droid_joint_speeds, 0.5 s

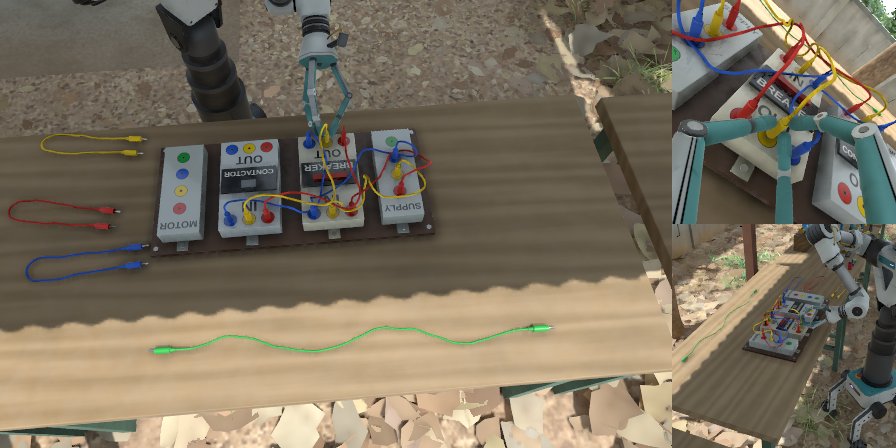R joints 122 -11 -130 130 83 -102 -100, 491 -57 80, 63 -63 -46, -64 -75 15, 11, tips 0 -15 199, 10 7 199, -8 5 198. Torso joints 277. Base. Camera 918 -498 876, -30 33 -90, 76 65 -2

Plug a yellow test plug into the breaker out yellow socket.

[-0.04, 1.12, 0.48, -0.15, 0.50, 0.70, -1.03, 0.90, 0.000, -0.002, 0.000, 0.007, 0.004, 0.000, -0.006, 0.004, 0.001, 0.000, 0.000, 0.000, 0.000]
